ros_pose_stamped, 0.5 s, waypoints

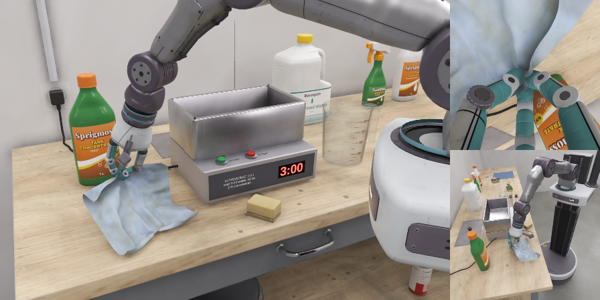R 607 -53 96, 41 -4 -91, 90 -13 41, 0, tips 0 -7 126, 4 2 125, -4 2 124. Camera 165 571 461, 31 -86 -40, -94 -34 -1
pose: {position: {x: 0.6069, y: -0.0531, z: 0.0955}, orientation: {x: 0.739, y: 0.640, z: 0.144, w: 0.153}}
gripper: {position: 0.0000}
thumb: {thumb_x: 0.0000, thumb_y: -0.0074, thumb_z: 0.1260}
index: {index_x: 0.0040, index_y: 0.0023, index_z: 0.1246}
middle: {middle_x: -0.0036, middle_y: 0.0021, middle_z: 0.1243}

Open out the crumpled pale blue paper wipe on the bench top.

pose: {position: {x: 0.5478, y: -0.0256, z: 0.1004}, orientation: {x: 0.733, y: 0.631, z: 0.184, w: 0.176}}
gripper: {position: 0.0289}
thumb: {thumb_x: 0.0000, thumb_y: 0.0175, thumb_z: 0.1107}
index: {index_x: -0.0201, index_y: -0.0120, index_z: 0.1037}
middle: {middle_x: 0.0205, middle_y: -0.0116, middle_z: 0.1039}
